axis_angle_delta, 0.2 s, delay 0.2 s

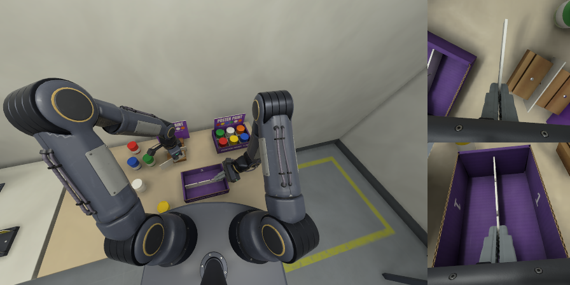R 323 -26 51, -17 73 -66, 98 22 0, 2. L 411 185 137, 0 0 -100, 81 59 0, 2. Base. Head -1 55. Camera 45 -1 788, 57 -1 -82, -2 -100 0

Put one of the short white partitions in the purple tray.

right position: 0.0 0.0 -0.1; rotation: -0.41 0.30 -0.86 0.2; gripper: 0.0
left position: -8.0 0.1 0.6; rotation: 0.00 0.01 1.00 31.5; gripper: 0.0
base: 0.0 0.0 0.0
